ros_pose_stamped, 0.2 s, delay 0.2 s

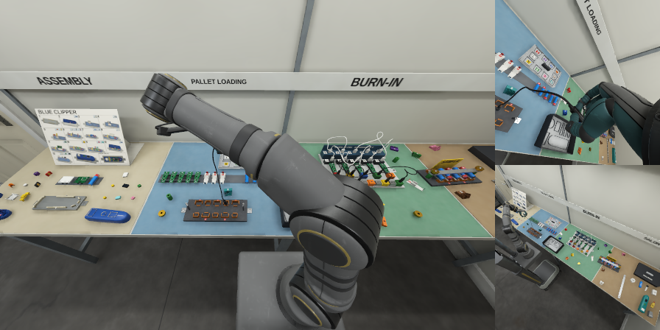R 366 218 377, -15 -29 -95, 94 -35 -4, 1, tips 15 29 90, 16 47 91, 6 37 53. Base. Head 0 48. Camera 18 159 698, 67 0 -74, 0 -100 0
pose: {position: {x: 0.3664, y: 0.2181, z: 0.3768}, orientation: {x: 0.808, y: 0.566, z: -0.143, w: 0.076}}
gripper: {position: 0.0008}
thumb: {thumb_x: 0.0150, thumb_y: 0.0287, thumb_z: 0.0896}
index: {index_x: 0.0156, index_y: 0.0470, index_z: 0.0913}
middle: {middle_x: 0.0055, middle_y: 0.0372, middle_z: 0.0533}
base: {forward: 0.0000, left: 0.0000, turn_left: 0.000}
head: {pan: 0.000, tilt: 0.839}

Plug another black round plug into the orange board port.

pose: {position: {x: 0.3534, y: 0.2022, z: 0.4176}, orientation: {x: 0.852, y: 0.494, z: -0.151, w: 0.088}}
gripper: {position: 0.0000}
thumb: {thumb_x: 0.0167, thumb_y: 0.0427, thumb_z: 0.0819}
index: {index_x: 0.0184, index_y: 0.0338, index_z: 0.0829}
middle: {middle_x: 0.0055, middle_y: 0.0372, middle_z: 0.0540}
base: {forward: 0.0000, left: 0.0001, turn_left: 0.000}
